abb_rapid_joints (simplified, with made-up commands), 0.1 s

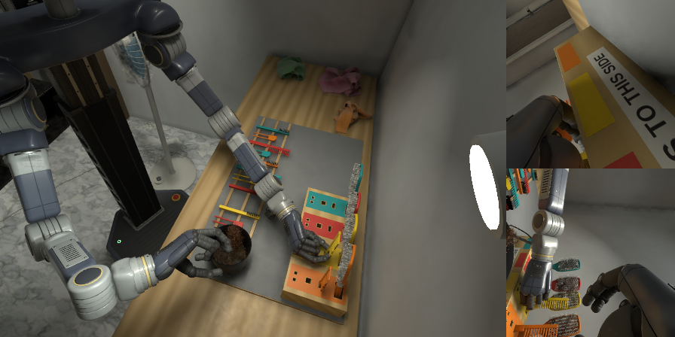R joints 28 47 -29 73 94 -74 -116, 625 -96 252, 72 51 -47, -37 86 35, 34, tips 15 22 124, 23 71 125, 6 71 125, -10 41 66, -21 39 60. L joints 16 41 -45 52 -11 -5 -45, 770 151 97, 90 39 -19, -39 92 3, 11, tips 15 -34 125, 21 -60 126, 5 -60 126, -10 -40 66, -22 -39 60. Torso joints 581. Base. Camera 815 -242 850, -40 49 -78, 75 66 4
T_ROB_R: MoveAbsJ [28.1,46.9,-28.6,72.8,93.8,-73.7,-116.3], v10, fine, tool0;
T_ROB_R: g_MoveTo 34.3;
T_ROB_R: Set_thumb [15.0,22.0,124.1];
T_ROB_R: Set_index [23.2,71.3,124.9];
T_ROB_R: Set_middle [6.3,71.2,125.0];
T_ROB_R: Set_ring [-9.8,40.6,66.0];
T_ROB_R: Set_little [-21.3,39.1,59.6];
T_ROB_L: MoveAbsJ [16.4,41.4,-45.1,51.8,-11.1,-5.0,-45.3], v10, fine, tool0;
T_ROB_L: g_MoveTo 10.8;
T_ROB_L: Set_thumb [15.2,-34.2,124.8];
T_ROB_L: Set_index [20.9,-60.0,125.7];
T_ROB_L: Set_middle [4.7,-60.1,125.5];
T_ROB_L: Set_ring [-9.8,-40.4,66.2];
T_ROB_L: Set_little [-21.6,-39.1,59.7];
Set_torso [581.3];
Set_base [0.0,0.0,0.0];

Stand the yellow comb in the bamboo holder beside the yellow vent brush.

T_ROB_R: Set_thumb [14.9,22.2,123.9];
T_ROB_R: Set_middle [6.3,71.2,125.1];
T_ROB_R: Set_ring [-9.9,40.8,65.4];
T_ROB_R: Set_little [-21.2,39.3,60.1];
T_ROB_L: MoveAbsJ [16.2,41.1,-44.7,51.8,-11.4,-4.8,-45.4], v20, fine, tool0;
T_ROB_L: g_MoveTo 0.0;
T_ROB_L: Set_thumb [16.4,-51.3,119.1];
T_ROB_L: Set_index [20.4,-49.9,122.3];
T_ROB_L: Set_middle [4.8,-53.2,122.6];
T_ROB_L: Set_ring [-9.9,-40.4,66.2];
T_ROB_L: Set_little [-21.4,-39.1,59.7];
